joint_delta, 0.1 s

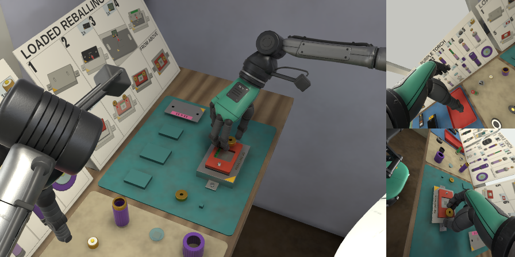R joints 97 88 -99 88 127 -69 -80, 444 -436 870, 1 -1 -100, 35 94 0, 32, tips 14 23 124, 23 70 125, 6 71 125, -10 40 66, -21 39 60. L joints 108 28 -72 102 67 -98 68, 521 26 1102, 0 0 -100, -100 0 0, 96, tips 15 12 123, 21 -106 124, 4 -106 125, -13 -107 122, -28 -104 102. Torso joints 215. Base. Camera 219 187 1508, 34 -65 -68, -87 -48 3

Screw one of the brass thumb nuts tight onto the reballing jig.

R502388491368521319263499t500500500i500500500m500500500r500500499l500500500 L496501498500498503500500 T502 B500500500
